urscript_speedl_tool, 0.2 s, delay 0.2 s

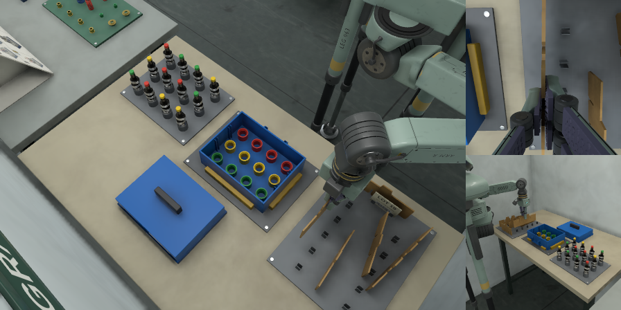R 199 775 308, 0 100 -1, 72 0 -69, 2. Base. Camera 890, -2 88 47, 100 2 0

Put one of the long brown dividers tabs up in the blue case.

speedl(in_tool([-0.004, -0.096, -0.018, 0.03, 0.00, -0.69]), a=5)
rq_move(255)
set_base([0.000, 0.000, 0.00])
